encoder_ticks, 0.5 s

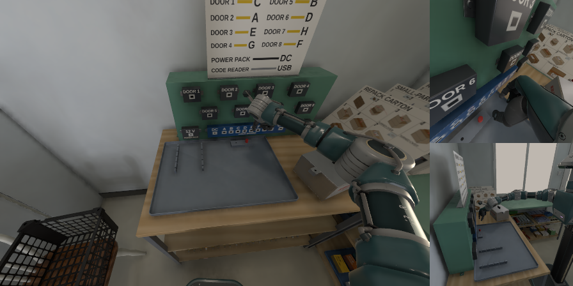R joints 83 34 -85 76 44 -82 111, 726 -195 137, 28 16 -95, 50 -86 0, 18, tips 15 24 125, 15 70 125, 6 43 74, -10 40 66, -22 39 60. Torso joints 674. Base. Camera 137 0 580, 72 3 -69, 4 -100 0
2996,2436,1078,2914,2545,1115,3311,18,15,24,125,15,70,125,6,43,74,-10,40,66,-22,39,60,674,0,0,2048

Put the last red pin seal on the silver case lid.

2915,2374,1073,2866,2459,1177,3412,18,15,24,125,15,70,125,6,43,74,-10,40,65,-21,39,60,674,0,0,2048
